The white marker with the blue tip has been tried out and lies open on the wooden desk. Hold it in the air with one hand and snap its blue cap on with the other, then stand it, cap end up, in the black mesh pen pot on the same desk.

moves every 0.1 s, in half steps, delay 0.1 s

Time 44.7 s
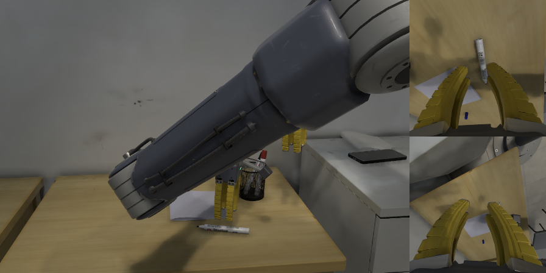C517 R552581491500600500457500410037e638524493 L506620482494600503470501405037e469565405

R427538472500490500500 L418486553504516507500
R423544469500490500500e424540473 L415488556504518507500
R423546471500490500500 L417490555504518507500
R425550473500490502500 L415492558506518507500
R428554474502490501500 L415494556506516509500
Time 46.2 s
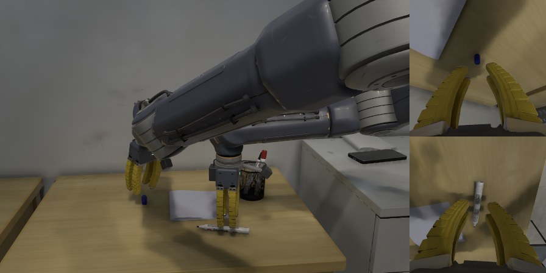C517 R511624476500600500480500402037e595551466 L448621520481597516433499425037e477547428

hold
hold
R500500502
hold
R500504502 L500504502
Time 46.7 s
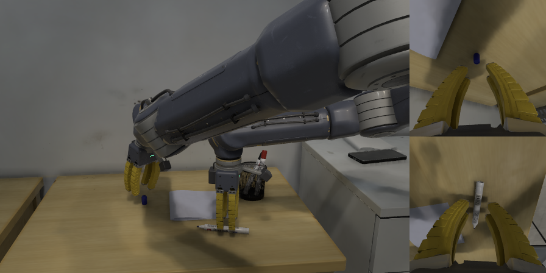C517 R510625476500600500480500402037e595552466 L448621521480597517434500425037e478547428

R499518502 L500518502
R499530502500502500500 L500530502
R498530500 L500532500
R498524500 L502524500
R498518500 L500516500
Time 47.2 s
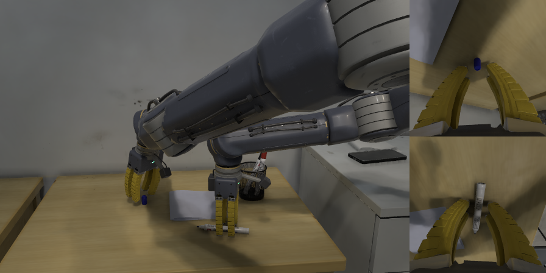C517 R510631476500600500479500402037e593554463 L448627521480597517433500425037e482548431

R500510500 L498510500
R500508500 L500506502
L500502500
hold
R500508500500500500490 L500500500500500500463
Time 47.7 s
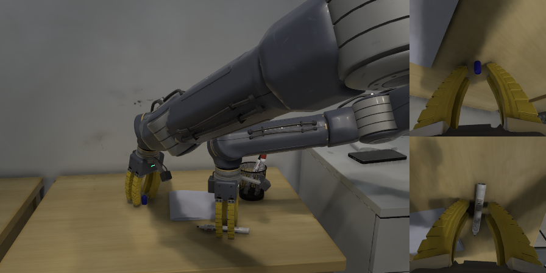C517 R510631476500600500480500402037e593554463 L448629521480597517434500425037e483548431

R500508500500500500490
R500508500500500500490
hold
hold
R500510500500500500466
hold
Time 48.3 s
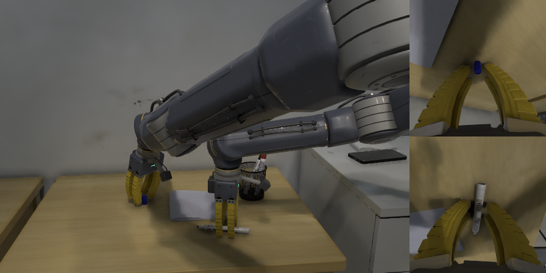C517 R510631476500600500480500402031e593554463 L448629521480597517434500425015e483548431

hold
hold
hold
hold
hold
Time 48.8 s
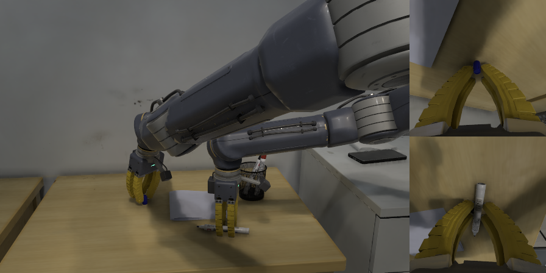C517 R510632476500600500480500402014e593555463 L448628521480597517434500425012e483548431

hold
hold
R500494500496498509500 L503480497502502491500
R500482502494496516500 L511454493502506483500
R501468504492494525500 L521428485504508474500
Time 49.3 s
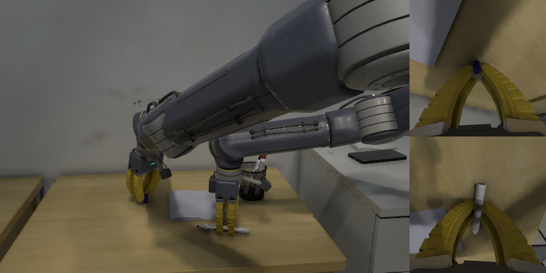C517 R510630476494600498481497402013e597555465 L449624520486597518432504426011e478548428

R503460505489494530500 L536418477505510468500
R507458511487492532500 L545418466504512466500e439500445
R508458515487492532500 L553420464504512466500e446496449
R511460518487492532500 L558426461502512467500
R512464522487492532500 L562430460502512465500
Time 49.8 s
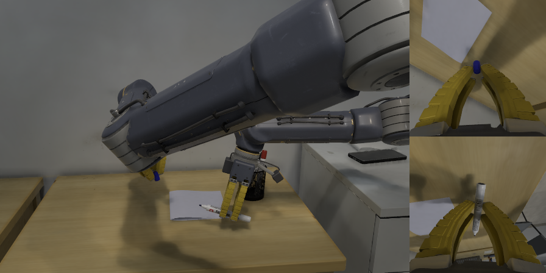C517 R512619479467594487491483402013e616559472 L461603512515596522430526434011e463549413

R512468526487492532500 L566434457504512464500
R512470526487492532500 L570440456504512464500
R513470530488492534500 L575448455504512466500
R511472530488492534500 L580456456502512467500
R505474528491494529500 L574468457503512468500
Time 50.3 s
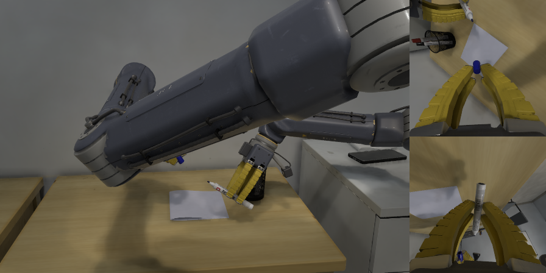C517 R515611487443578474505471404013e630565473 L480588501544587523434548442011e456551402

R497478521491494523500 L561480463502510473500
R493484512494496516500 L541492476502508481500
R493492506496498509500 L524504488501504487500
R496496501 L514510499
L507512504
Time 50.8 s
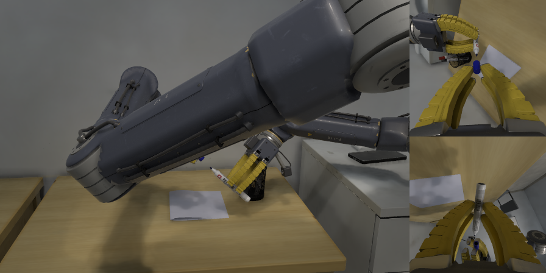C517 R514607490434568468512468406013e631567471 L490587495558579521440559446011e455555398

R500500500 L504510507
L503508505
hold
hold
hold
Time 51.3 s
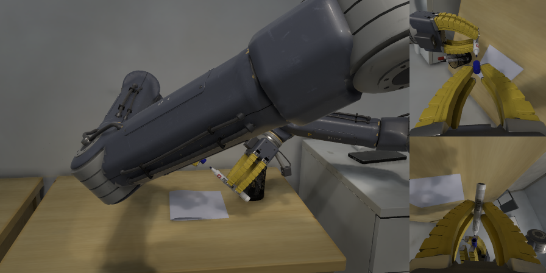C517 R514607490434568468512468406013e630567471 L491589496558579521439559446011e457556399

L512510497
L524520496499502502500
L526522498
L518516498500500500500
L513510495
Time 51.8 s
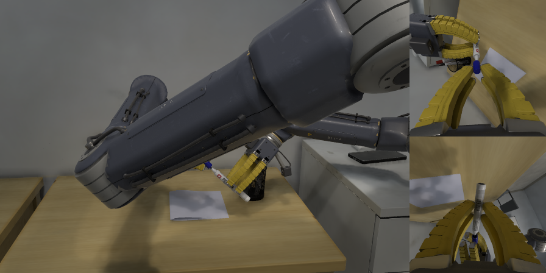C517 R514607490434568468512468406013e630567471 L496593496557580520439558446011e458558398

L511506493
L507504496
L506506499
L503508505
L502508508
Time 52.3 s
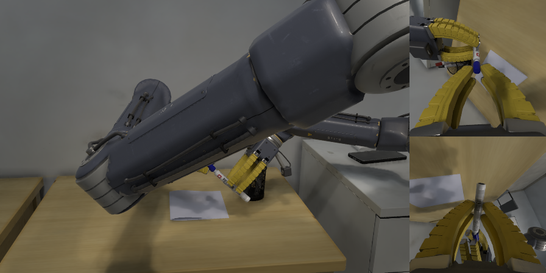C517 R514607490434568468512468406013e631567471 L498594495557579521439558446011e459560398

L503506503495504497500
L505502497490508492500
L504504499489510490500
L505506503489512490500
hold
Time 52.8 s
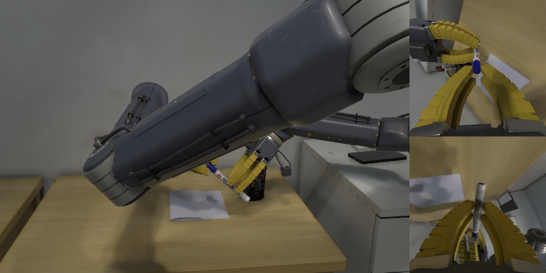C517 R514607490434568468512468406013e631567471 L498596496564576510439558446011e461557403

L500500502498502499500
hold
L500500500
L502502500
L510510498
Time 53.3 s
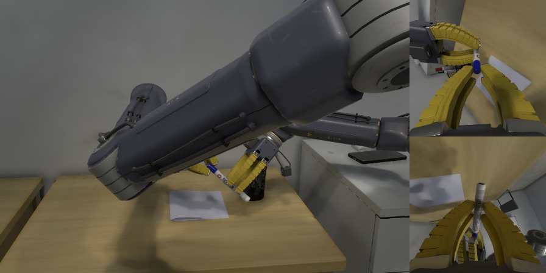C517 R514607490434568468512468406013e631567471 L499596496564576509439558446011e461557404

L518520500
L525524500e518522500
R494494499500500502500 L529528499
L528528497
L528528497
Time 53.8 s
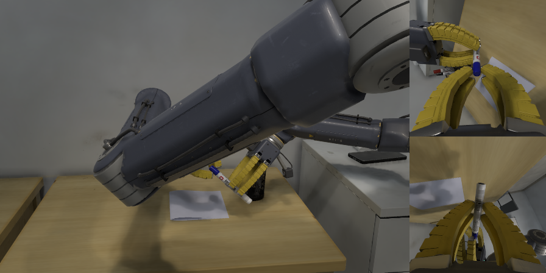C517 R515609490435569468512468406013e631567471 L502599496564576509439558446013e464560404

hold
hold
hold
L520518497
L524524498
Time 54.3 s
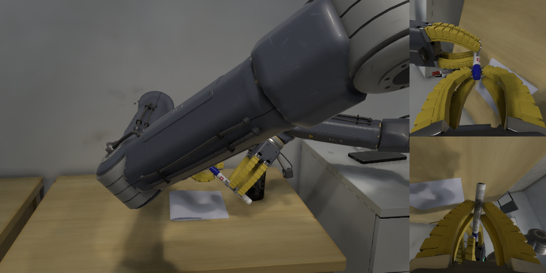C517 R515609490435569468512468406013e631567471 L503601496564576509439558446014e465561405

hold
hold
hold
hold
L495496497
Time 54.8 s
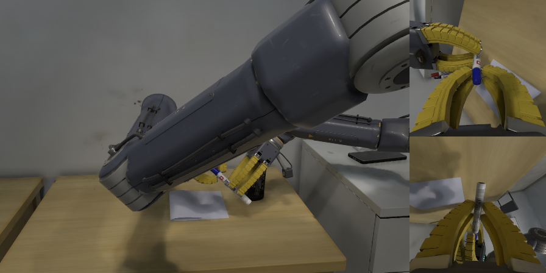C517 R515609490435569468512468406013e631567471 L505602496565576509439558446013e466562405

L483482496
L485484497
L496496499
hold
hold
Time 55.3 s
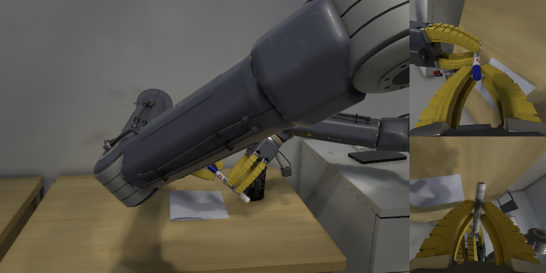C517 R514607490435568468512468406013e631567471 L502599496564576509439558446012e464560404

L502502500500500500540
L502502500500500500540
L502502500500500500540
L502502500500500500540
hold
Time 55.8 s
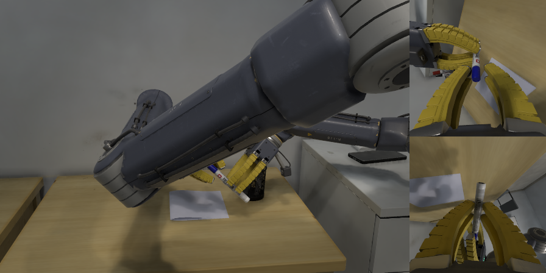C517 R514607490434568468512468406013e630567471 L502599496564576509439558446041e464560404

hold
hold
hold
L500500500504504499540
L500500498522526497540
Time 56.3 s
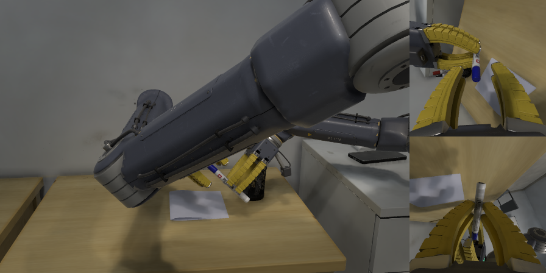C517 R514607490434568468512468406013e630567471 L502599496564576509438559448066e464560404

L501500496540548496540
L502500493550560494531
L502500491552562494500
L501500494552562495500e524516513
L502498493550562496500e527512518
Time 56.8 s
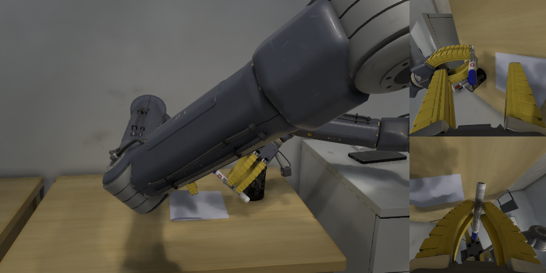C517 R514607490434568468512468406013e630567471 L502599494572569505431571512110e468564405

L502500493550562496500
L501500494552562494500
L501500494552562494500
L502500493550562496500
L500500492550562496500
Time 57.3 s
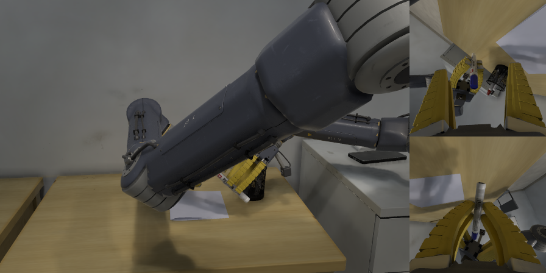C517 R514607490434568468512468406013e630567471 L503599492576565494461552576110e474565411

L504502493548558494500
L521520493530536497500
L541536492510514500500e534534498
L550544492
L546540493
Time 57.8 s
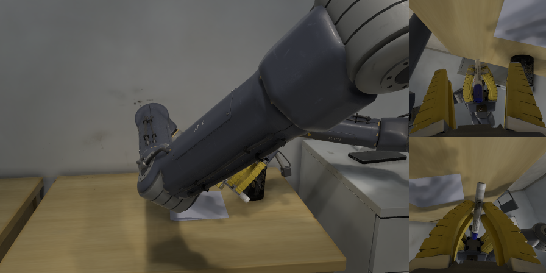C517 R514607490434568468512468406013e630567471 L510605490575565488487533594110e481570413

L535532493
L528524495
L522518499
L522520497
L525522494
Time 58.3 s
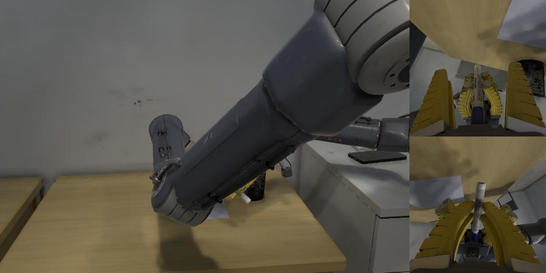C517 R515608490435569468512468406013e631567471 L516611489575565488487533594110e486574411

L529524493
L527524493
L525520494
L519516495
hold
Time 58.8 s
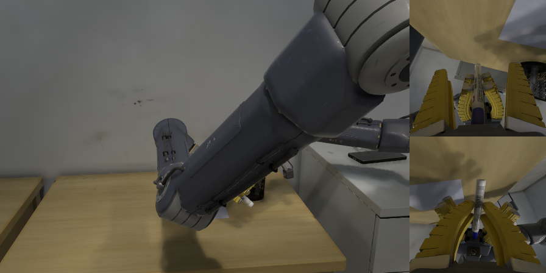C517 R516609490435569468512468406014e632567471 L519613489575565488486533594110e487576411

hold
hold
L500500498
L482484500
R490486500 L462466503
L449452508498498500460
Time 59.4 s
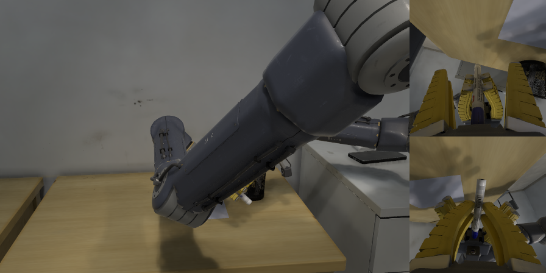C517 R514607490434568468512468406013e630567471 L515609489575565488487533593110e484573411

L448438515490490502460e463454517
L459434518480482503460e466452521
L474446519476480504500
L483464516474478504460
L491480513478480503460
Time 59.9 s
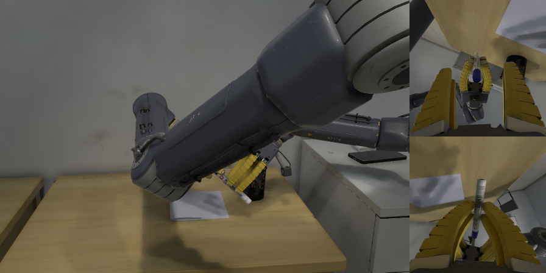C517 R514607490434568468512468406013e631567471 L505595493575566488472547584085e476562416

L494490508484486502460
L499496502490492502464
L500500500
L500500500500500500500
L500502500500500498463
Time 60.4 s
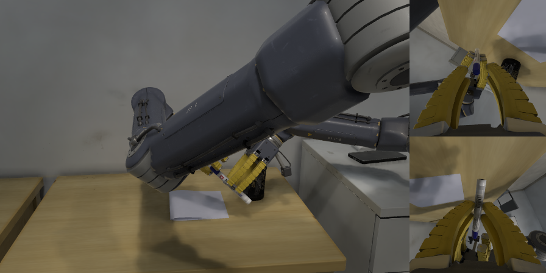C517 R514607490434568468512468406013e631567471 L504594494574566488466553577037e475559417

L500500500
hold
hold
hold
hold
